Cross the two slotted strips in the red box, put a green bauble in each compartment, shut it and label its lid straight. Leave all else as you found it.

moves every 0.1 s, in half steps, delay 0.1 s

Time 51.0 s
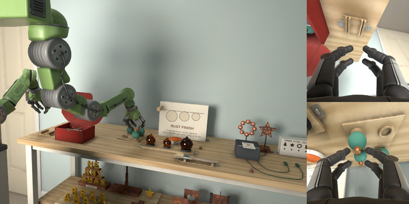C509 R475599600524587544413500549034t518475647i518525647m482525647r482475647e423555505 L325579604506587549401500512021t518519647i518481646m482481647r482519647e308567510

Rt500505500i500495500m500495500r500506500
Rt500505500i500495500m500495500r500506500
Rt500505500i500495500m500495500r500506500
Rt500505500i500495500m500495500r500506500
Rt500505500i500495500m500495500r500506500
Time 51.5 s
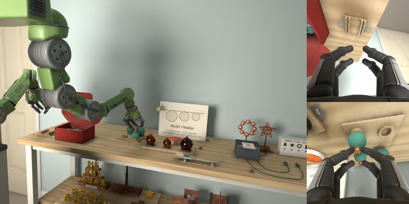C509 R475599600524587544413500549017t518484647i518517647m482517647r482485647e423555505 L325579604506587549401500512021t518519647i518481646m482481647r482519647e308567510

Rt500505500i500495500m500495500r500506500
Rt500500499i500499500m500495500r500506500
Rt500499500m500495500r500506500
Ri500500499m500494499r500505499
Rm500494500
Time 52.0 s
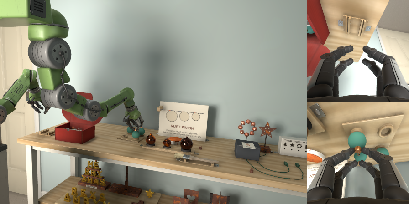C509 R475599600524587544413500549015t518485647i518516647m482510647r482493647e423555505 L325579604506587549401500512021t518519647i518481646m482481647r482519647e308567510

Rt500503499i500496499m500498499r500503499
Rt500506497i500491497m500494496r500508496
Rt500509496i500486495m500489494r500513494
Rt500510496i500486494m500488494r500514493
Rr500513494
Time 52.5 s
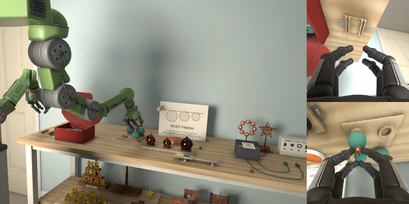C509 R475599600524587544413500549011t518486646i518514646m482507646r482496646e423555505 L325579604506587549401500512021t518519647i518481646m482481647r482519647e308567510

hold
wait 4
R498488498
R498466498
R496440498
R490420495
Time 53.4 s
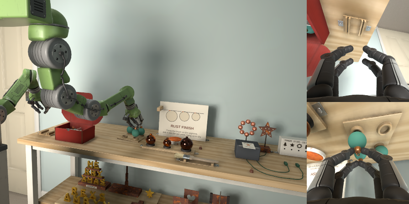C509 R475595600525586544413500549011t518487646i518514646m482507646r482496646e423554506 L325579604506587549401500512021t518519647i518481646m482481647r482519647e308567510

R469416487502498498500
R438424474504494498500
R411444464504492498500
R393456458506492499500
R388464456506492499500
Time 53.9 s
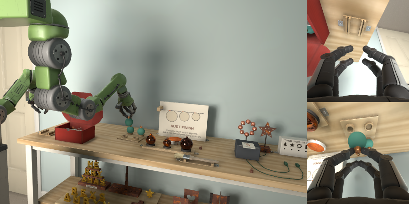C509 R461577595524585548411500545011t518487646i518514646m482507646r482496646e418553501 L325579604506587549401500512021t518519647i518481646m482481647r482519647e308567510

R386468456506490499500
R383472459506490497500
R380480467506490497500
R377490481506490499500
R376502495508490499500
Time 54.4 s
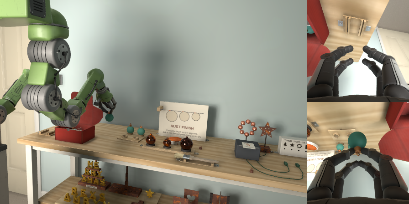C509 R431570585522581555407500538011t518487646i518514646m482507646r482496646e405559487 L324579604506587549401500512021t518519647i518481646m482481647r482519647e308567510

R377516509508490499500
R380526521508490497500
R387530526506490497500
R395530525506492499500
R414524520506494499500
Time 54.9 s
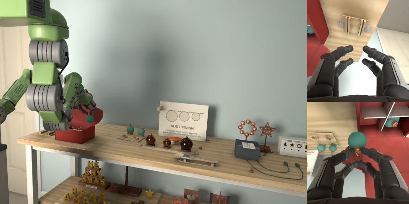C509 R401575589520576561405501530011t518487646i518514646m482507646r482496646e398562483 L324579604506587549401500511021t518519647i518481646m482481647r482519647e309567510

R436518514506494499500
R463510509
hold
R498498498
hold
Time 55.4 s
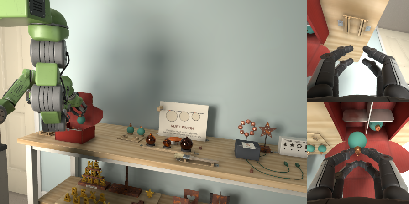C509 R389578593519574564404501528011t518487646i518514646m482507646r482496646e395564484 L324579604506587549401500512021t518519647i518481646m482481647r482519647e308567510

hold
R500498498
R500502500
R501516506
R505532514
R508548519
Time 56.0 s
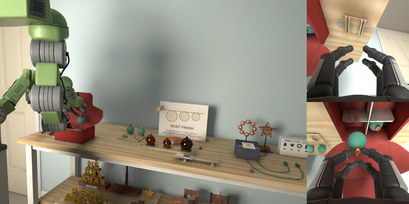C509 R389579593519574564404500528011t518487646i518514646m482507646r482496646e395564484 L324579604506587549401500512021t518519647i518481646m482481647r482519647e308567510

R508556521
R505560514
R503558508
R502550502
R502540498
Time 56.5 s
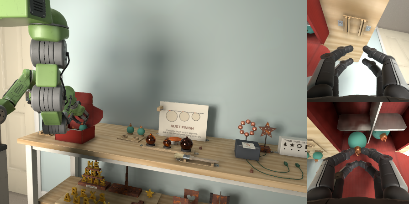C509 R391594598519574564404501528011t518487646i518514646m482507646r482496646e395567485 L324579604506587549401500512021t518519647i518481646m482481647r482519647e308567510

R500530498
R500524498
R500512498
hold
hold
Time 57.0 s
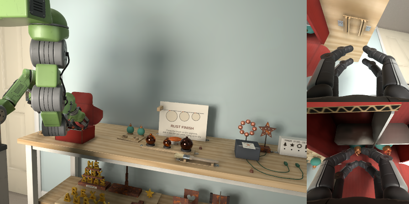C509 R391601598519574564404500528011t518487646i518514646m482507646r482496646e395569484 L324579604506587549401500512021t518519647i518481646m482481647r482519647e308567510

hold
hold
hold
R502500498
hold
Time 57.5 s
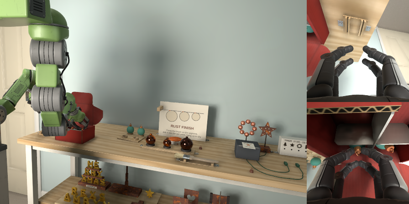C509 R391601598519574564404500528011t518487646i518514646m482507646r482496646e395569483 L324579604506587549401500512021t518519647i518481646m482481647r482519647e308567510

hold
R500500498
hold
Rt500504498i500493497m500494497r500506497
Rt501500500i500499500m500499500r500501500
Rt500499500i500501500m500501500r500499500
Rt500499500i500502500m500501500r500498500
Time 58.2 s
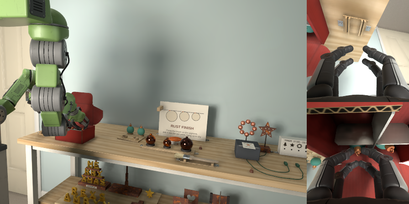C509 R391601598519574564404500528012t519486646i518514646m482508646r482495646e395569484 L324579604506587549401500512021t518519647i518481646m482481647r482519647e308567510

Rt500498500i500502500m500502500
Rt500497500i500503500m500503500r500497500
Rt500494500i500506500m500509500r500490500
Rt500497500i500504500m500509500r500488500
Ri500501500
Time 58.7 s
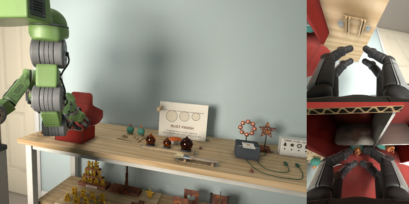C509 R391602598519574564404500528021t519482647i518518646m482512646r482491646e395569483 L324579604506587549401500512021t518519647i518481646m482481647r482519647e308567510

hold
Rr500497500
hold
hold
hold
R499486494
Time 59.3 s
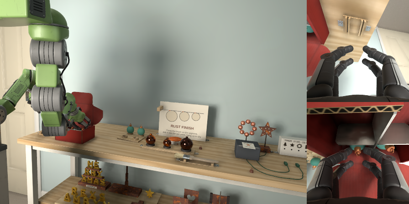C509 R391602598519574564404500528023t519480647i518519646m482519646r482480646e395569483 L324579604506587549401500512021t518519647i518481646m482481647r482519647e308567510

R497466488
R496440482
R494418473
R515416469
R551436464496502502500
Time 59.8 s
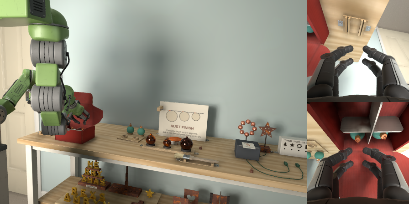C509 R390588594519574565404500527023t519480647i518519646m482519646r482480646e395567483 L324579604506587549401500512021t518519647i518481646m482481647r482519647e308567510

R590462464494504501500
R613482466492504503500
R625494467492504503500
R629498469492504501500
R626498485492504501500
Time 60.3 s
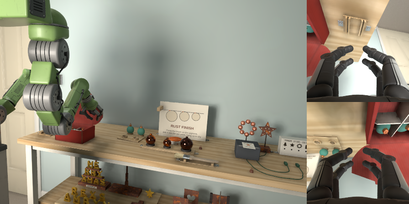C509 R415581586518578560405499530023t519480647i518519646m482519646r482480646e400565479 L324579604506587549401500512021t518519647i518481646m482481647r482519647e308567510

R621498513492506503500
R606498550492506503500
R580500588490506501500
R565502608492504501500
R564504612492504501500
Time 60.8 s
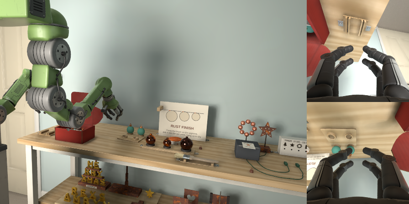C509 R442582597518583553406499533023t519480647i518519646m482519646r482480646e409561493 L325579604506587550401500512021t518519647i518481646m482481647r482519647e308567510

R569508601494504501500
R573508587494504501500
R566508566496504500500
R552506547498504500500
R530506527
